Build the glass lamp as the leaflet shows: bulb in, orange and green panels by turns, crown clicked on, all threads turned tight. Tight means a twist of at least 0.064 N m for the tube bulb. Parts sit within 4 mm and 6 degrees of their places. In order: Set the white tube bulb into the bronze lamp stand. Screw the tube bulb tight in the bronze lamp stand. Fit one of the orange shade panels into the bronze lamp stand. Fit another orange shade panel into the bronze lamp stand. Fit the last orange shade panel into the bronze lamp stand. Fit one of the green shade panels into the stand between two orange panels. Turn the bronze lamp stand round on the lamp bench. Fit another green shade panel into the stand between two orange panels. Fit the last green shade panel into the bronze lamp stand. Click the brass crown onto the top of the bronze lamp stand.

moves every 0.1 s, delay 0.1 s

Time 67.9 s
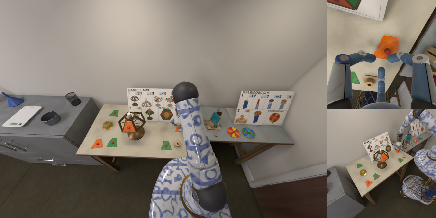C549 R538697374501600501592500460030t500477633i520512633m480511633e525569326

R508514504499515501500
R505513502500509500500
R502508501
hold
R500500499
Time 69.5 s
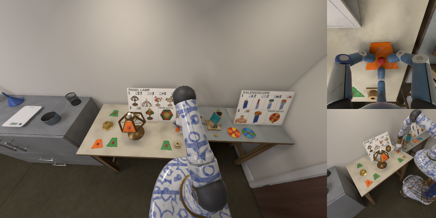C549 R541707375500600500585500447030t500477633i520512633m480511633e526576331

R500503500t500505500i495497500m505498500
hold
Rt500504500i496497500m504497500
Rt500503500i496498500m504497500
Rt500503500i496498500m504497500
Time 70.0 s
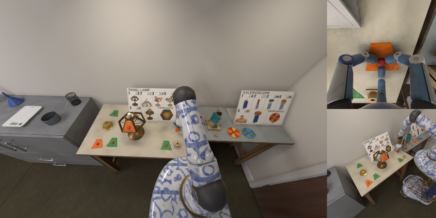C549 R541707375500600500585500447017t500483632i514508632m486508633e526577332

Rt500503500i500501500m501500500
Rt500499500i499500500
R500501500t500502498i495497497m505497497
R501498500t500505496i490494493m510494493
R500495500t500508495i487493491m513493491
R500490500t500508495
R500488499
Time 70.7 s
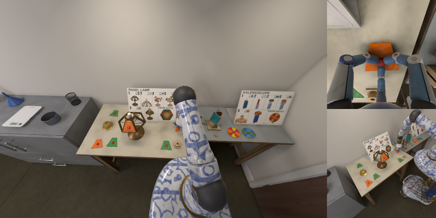C549 R541706375500600500585500447013t500485631i512506632m487506632e526575331

R500491499
hold
hold
hold
R497491501499497502500
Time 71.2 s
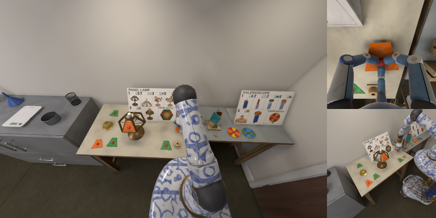C549 R541703374500600500585500447013t500485631i512507632m487507632e525574330

R492482501498493503500
R483477501497486506500
R474478501496479510500
R468478503497472514500
R465478503497469516500
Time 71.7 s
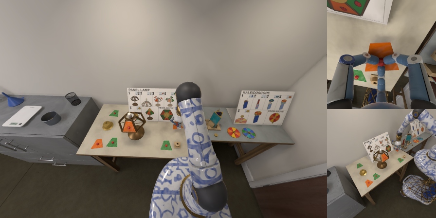C549 R531693375488599494596510474013t500485631i512507632m487507632e530568327

R462476503499468518500
R462475503500468519500
R462473503502468520500
R461471503503468521500
R461472503505469522500
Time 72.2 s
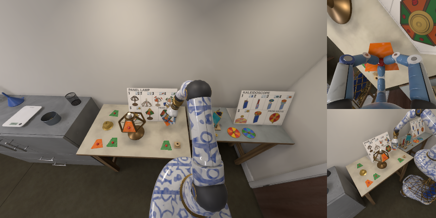C549 R510679376464592482587540530013t500485631i512507632m487507632e538567328

R460473502506470523500
R460474502507472524500
R459475502509473524500
R460475503511474525500
R461475503512475525500
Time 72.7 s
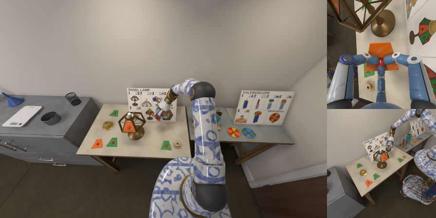C549 R489665377443576470539557572013t500485631i512507632m487507632e543572331

R464478502512478523500
R466480501512481522500
R470486499511485519500
R473492498509488515500
R479498496505493509500
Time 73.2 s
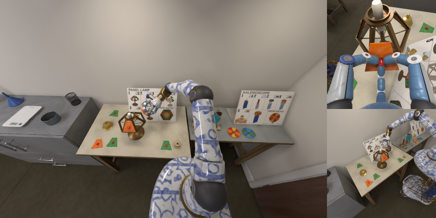C549 R471656378430561463494546589013t500485631i512507632m487507632e544579335

R485502495503497505500
R493503497
R498501499
hold
hold
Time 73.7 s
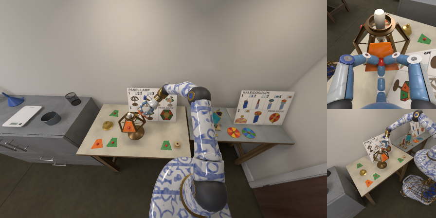C549 R467656376428559463489543590013t500485631i512507632m487507632e543580335

R500500500
R499501499
R497502498
R497502498
R497502498500500499500
R497502498
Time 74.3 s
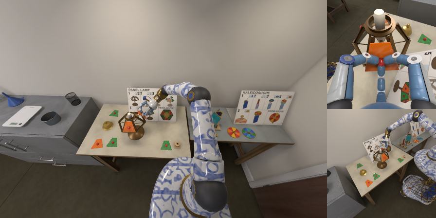C549 R466657376428559463489543590013t500485631i512507632m487507632e543581335

R496502498
R496502498501501500500
R497502498
R497501498
R497502499
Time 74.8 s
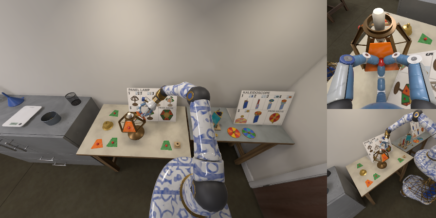C549 R464658375428560464490542590013t500485631i512507632m487507632e542580335

R497502499
R498502499
R498502498
R498502498
R498501499
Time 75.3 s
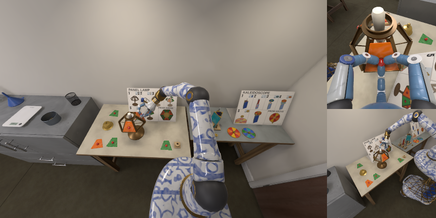C549 R463660374428560464491542590013t500485631i512507632m487507632e541581335

R499501499
R499501499
R499501499
hold
R500500500
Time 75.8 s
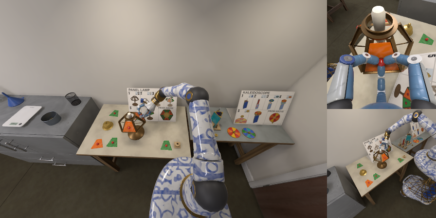C549 R462660374428560464490542590013t500485631i512507632m488507632e541581336

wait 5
Rt500506497i489495493m511495493
Rt500503499i495498497m505498497
Rt500499500i500500501m500500501
Ri501500500m499500500
Rt500498500i501501500m499501500
Rt500498499i502501499m498501499
Rt500496500i503502500m497502500
Rt500493500i506504500m494504500
Rt500496501m493505501
